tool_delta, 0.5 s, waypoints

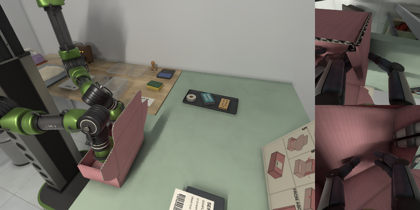R -176 557 430, 20 85 48, 24 -52 82, 31, tips 0 -25 145, 12 23 147, -12 24 147. L -165 562 553, 30 92 -24, 35 13 93, 3, tips 0 8 140, 12 -13 143, -12 -12 143. Base. Camera 588, -3 59 80, 100 4 0

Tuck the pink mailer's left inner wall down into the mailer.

R491550475486498504504t500497501i500500500m500499500 L497501497505499500497t500483492i500512496m500516494 B500500500
